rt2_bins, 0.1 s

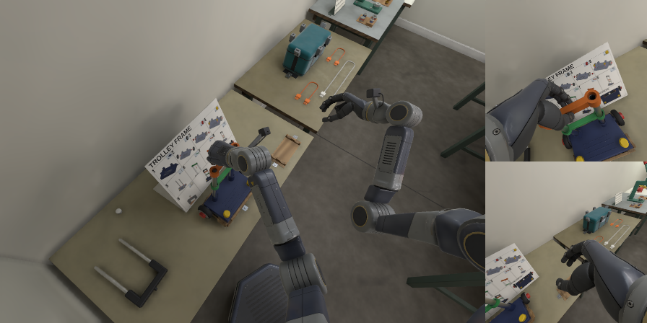R 560 -331 429, 37 52 -77, 82 -58 0, 34, tips 15 22 125, 24 71 125, 6 72 125, -10 40 66, -22 39 60. L 613 34 323, 13 -16 -98, -90 -43 -5, 11, tips 15 -32 124, 24 -59 126, 7 -59 125, -10 -43 56, -22 -42 51. Base. Camera 270 245 1016, 38 -33 -87, -51 -86 10

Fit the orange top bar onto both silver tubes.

0 128 128 128 128 128 128 164 128 128 128 128 128 128 128 128 128 128 128 128 128 128 128 127 128 127 128 128 128 255 128 128 128 128 128 128 128 128 128 128 128 128 128 128 128 128 128 128
